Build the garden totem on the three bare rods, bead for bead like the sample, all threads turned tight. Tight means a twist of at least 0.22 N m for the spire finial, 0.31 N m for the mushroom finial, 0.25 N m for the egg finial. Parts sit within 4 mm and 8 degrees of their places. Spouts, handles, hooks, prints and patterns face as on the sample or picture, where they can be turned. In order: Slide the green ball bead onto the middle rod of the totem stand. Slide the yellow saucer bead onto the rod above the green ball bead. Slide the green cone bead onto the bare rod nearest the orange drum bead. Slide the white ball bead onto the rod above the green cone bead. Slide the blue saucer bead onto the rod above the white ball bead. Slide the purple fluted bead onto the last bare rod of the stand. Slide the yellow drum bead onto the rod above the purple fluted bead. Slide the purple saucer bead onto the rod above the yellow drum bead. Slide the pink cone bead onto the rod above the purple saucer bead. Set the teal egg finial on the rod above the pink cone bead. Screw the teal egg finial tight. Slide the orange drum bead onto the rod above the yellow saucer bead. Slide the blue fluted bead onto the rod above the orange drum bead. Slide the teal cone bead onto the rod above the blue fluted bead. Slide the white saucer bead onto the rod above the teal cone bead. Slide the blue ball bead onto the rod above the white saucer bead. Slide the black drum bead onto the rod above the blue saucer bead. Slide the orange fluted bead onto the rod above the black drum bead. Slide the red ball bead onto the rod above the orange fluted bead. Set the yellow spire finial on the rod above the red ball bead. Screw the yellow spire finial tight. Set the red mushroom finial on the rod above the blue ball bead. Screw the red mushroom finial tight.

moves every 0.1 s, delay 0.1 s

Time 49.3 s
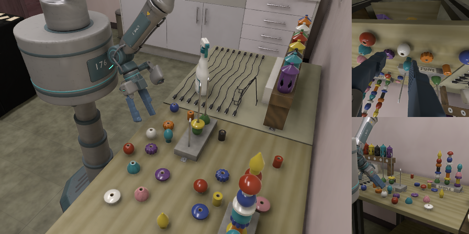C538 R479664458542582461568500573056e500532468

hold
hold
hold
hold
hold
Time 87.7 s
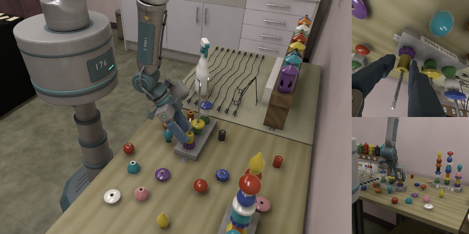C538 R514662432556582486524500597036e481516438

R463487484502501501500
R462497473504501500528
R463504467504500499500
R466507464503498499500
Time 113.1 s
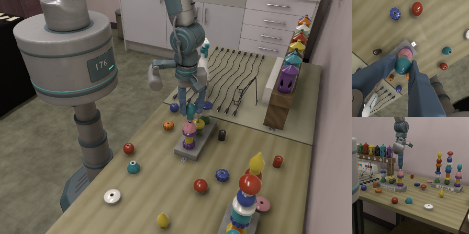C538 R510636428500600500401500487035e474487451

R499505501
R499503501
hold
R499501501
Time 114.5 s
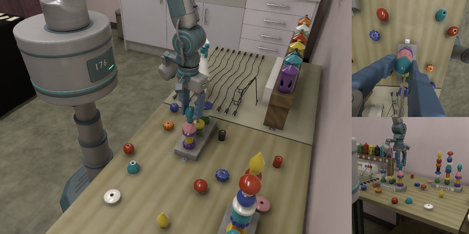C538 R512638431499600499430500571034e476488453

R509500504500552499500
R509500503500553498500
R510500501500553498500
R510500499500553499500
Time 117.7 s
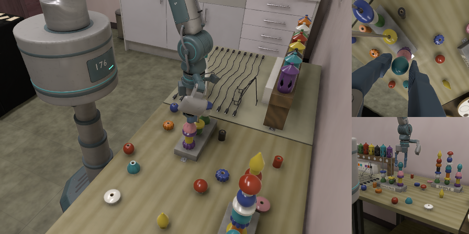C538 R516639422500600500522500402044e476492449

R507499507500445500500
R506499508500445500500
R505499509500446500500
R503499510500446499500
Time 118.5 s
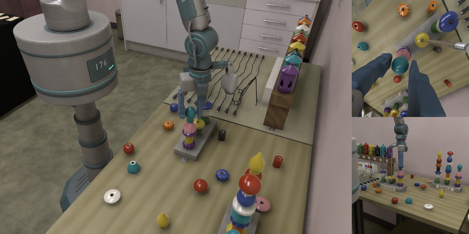C538 R521639429500600499596500528044e479492453

R493499508500446500500
R491499507500446501500
R490499505500446501500
R490499503500446500500
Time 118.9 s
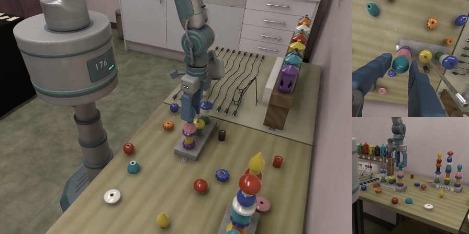C538 R518639433500600499546501589044e479490455

R489499501501446500500
R489498499500446501500
R490498497500446500500
R490499496500446500500
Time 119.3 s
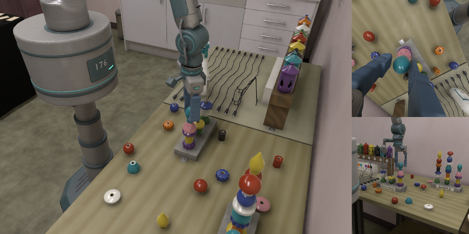C538 R514639433500600500467500594044e477489454

R492499494500446500500
R493499493500445500500
R495499491500445500500
R497499491499446500500
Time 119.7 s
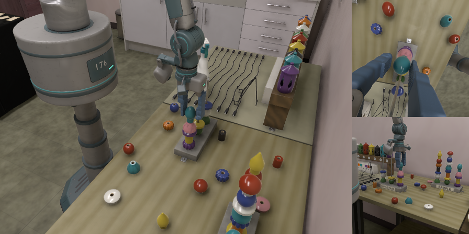C538 R511639430501600500409500541044e476488452

R499499491499446500500
R501499491499447500500
R502498493499455500500
R502498495500465500460
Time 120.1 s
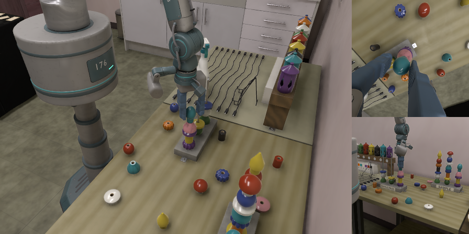C538 R510639426500600500407500462044e475489450

R502499498500480500460
R502499501500494500460
R500499502499500500463
hold
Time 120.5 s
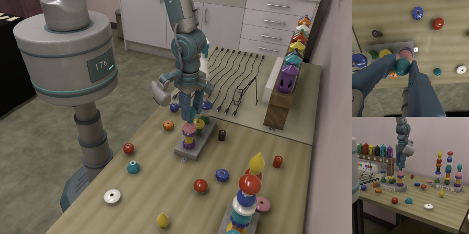C538 R512639425500600500425500434035e475490449

R498499501500500500500
hold
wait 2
R497499503500513500500
R496499505500527500500
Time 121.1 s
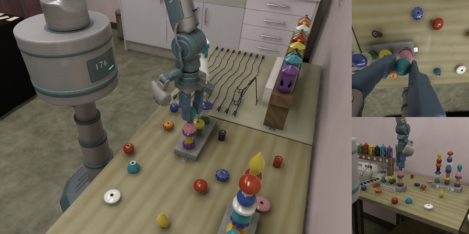C538 R512639425500600500425500434035e475490449

R496499507500540500500
R497500509501550500500
R498500510501554500500
R501500511501554500500
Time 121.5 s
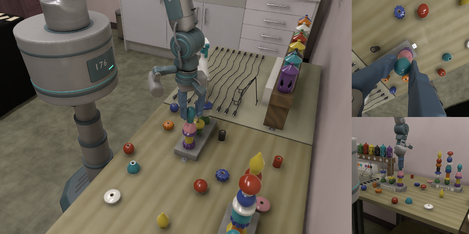C538 R511639427500600499401500484035e475489450

R503500511501554500500
R505500510501554499500
R507500509501554499500
R508500508501554499500
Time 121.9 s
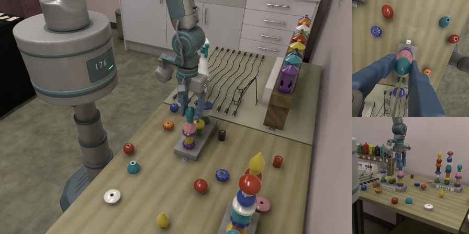C538 R511639431499600499421500561035e477489453

R510500506501554498500
R511500504500554498500
R512500502500554498500
R512500500500554498500
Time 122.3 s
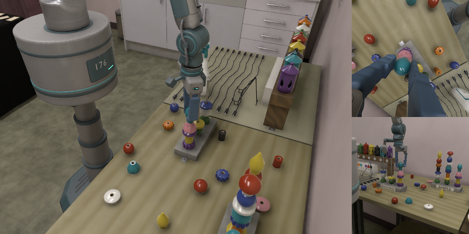C538 R514639432499600500490500600035e478490454

R512500498499554498500
R511500496499554499500
R510500494499554499500
R509500492499554499500
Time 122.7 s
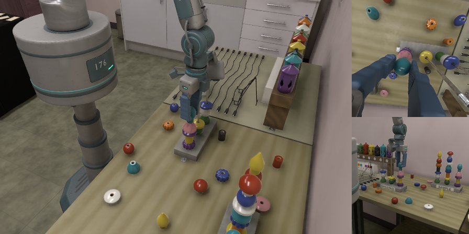C538 R518639432499600501566500575035e479491454

R507500491498554499500
R505500490498554499500
R503500490499554500500
R501500490499555500500
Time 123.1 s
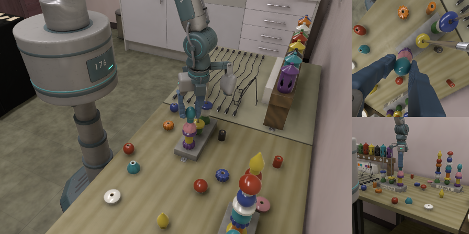C538 R519639428500600501600500504035e479492452

R499500490499555500500
R497500491499554500500
R495500492499554500500
R493500494499555501500
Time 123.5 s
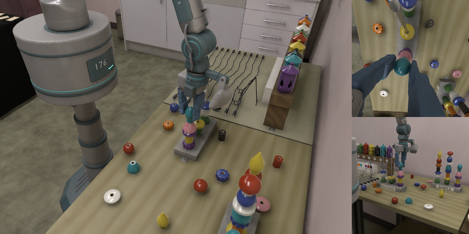C538 R518639425500600501571500430035e477493450

R492500495499555501500
R491500497499553501500
R492500499500545500500
R494500500500535500500
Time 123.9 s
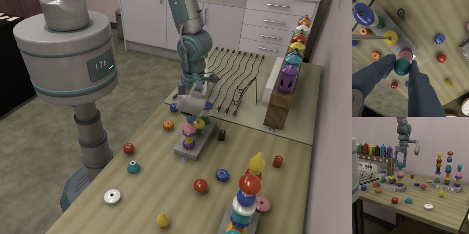C538 R515639424500600500498500400035e476492449

R496500500500520500500
hold
hold
R499500499500500500510
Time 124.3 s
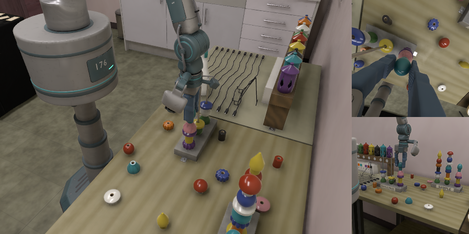C538 R514639424500600500465500406035e476491449

R499500499500500500509
hold
hold
hold
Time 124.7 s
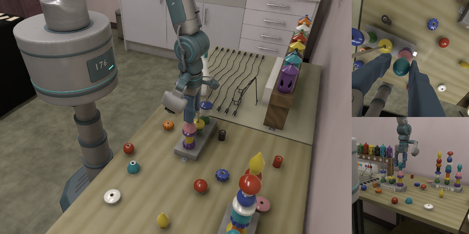C538 R514640423500600500465500406044e476491448

hold
hold
hold
R501499499500488500500
R503498498499474500500
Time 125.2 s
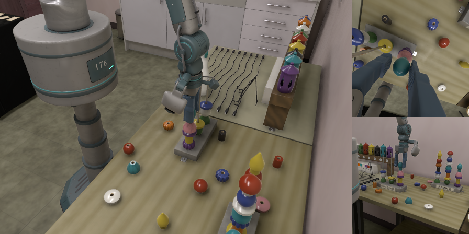C538 R514640423500600500467500405044e476491448

R506498499499460500500
R509499501500451500500
R510499502500446500500
R509499504500445500500
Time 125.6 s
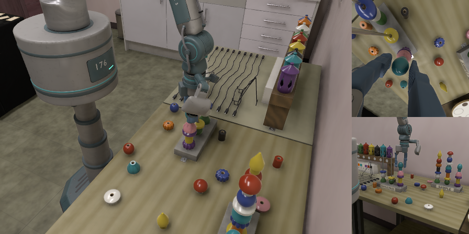C538 R517639423500600500529500404044e476492449

R507499507500446500500
R506499509500446500500
R504499509500446500500
R503499510500446499500
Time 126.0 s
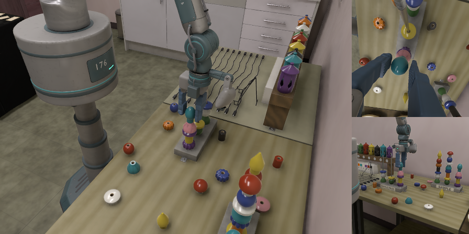C538 R520639425499600500590500456044e478493451

R501499511500446499500
R498498511500445500500
R496498510500445500500
R495499509500446500500
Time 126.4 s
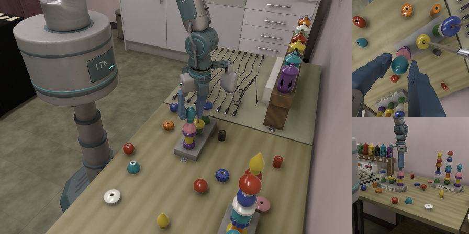C538 R521639430500600499593500536044e479492453

R493499508500446500500
R492498507500446500500
R490498506500446501500
R490499504500446501500
